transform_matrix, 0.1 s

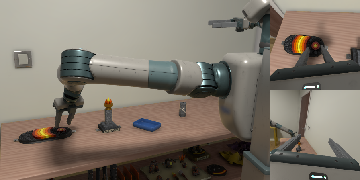R 557 -8 543, 26 96 -7, 96 -26 8, 128. L 431 770 66, 45 28 -85, 53 -85 0, 51. Base. Camera -807 608 552, 96 -15 -25, -15 -99 2
right matrix: -0.056 0.964 0.261 0.557 0.089 -0.255 0.963 -0.008 0.994 0.077 -0.071 0.543; gripper: 0.128
left matrix: 0.722 0.527 0.448 0.431 0.447 -0.850 0.278 0.770 0.527 0.000 -0.850 0.066; gripper: 0.051
base: 0.000 0.000 0.000

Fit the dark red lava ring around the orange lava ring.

right matrix: -0.057 0.963 0.262 0.556 0.088 -0.256 0.963 -0.009 0.994 0.078 -0.071 0.543
left matrix: 0.723 0.526 0.448 0.393 0.449 -0.851 0.273 0.751 0.525 0.003 -0.851 0.090; gripper: 0.090
